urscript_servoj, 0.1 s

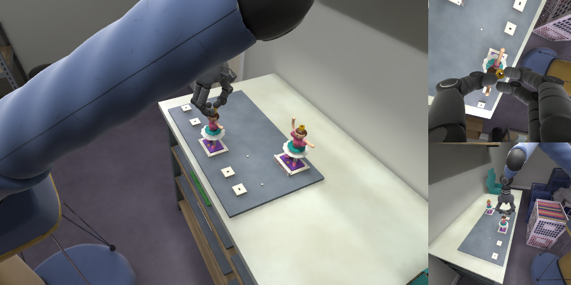R joints 127 28 -119 114 -71 26 -16, 680 -118 198, -3 -5 -100, -99 -13 3, 4, tips 0 -16 159, 15 16 161, -15 4 157. Torso joints 600. Camera 252 -729 764, 42 59 -69, 82 -57 1
servoj([2.2130, 0.4912, -2.0699, 1.9878, -1.2440, 0.4569, -0.2878])
rq_move(249)
set_thumb([0.000, -0.016, 0.159])
set_index([0.015, 0.016, 0.161])
set_middle([-0.015, 0.004, 0.157])
set_torso([0.600])

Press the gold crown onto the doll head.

servoj([2.1952, 0.4594, -2.0582, 1.9523, -1.2454, 0.4625, -0.2447])
rq_move(255)
set_thumb([0.000, -0.010, 0.155])
set_index([0.015, 0.006, 0.156])
set_torso([0.601])
